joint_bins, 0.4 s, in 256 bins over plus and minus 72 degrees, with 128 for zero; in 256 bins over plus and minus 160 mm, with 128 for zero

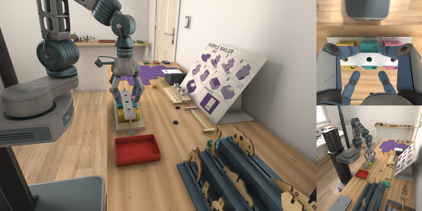R joints -57 82 -2 130 0 52 -71, 399 25 886, 0 0 -100, 69 72 0, 75, tips 0 -47 157, 47 0 157, 0 47 158, -47 0 157. Torso joints 519. Base. Camera 357 -639 1186, 23 86 -46, 97 -23 5

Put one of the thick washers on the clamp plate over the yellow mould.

129 127 122 123 128 139 128 119 128 128 128 128 128 128 128 127 128 128 128 128 128 128 128 128
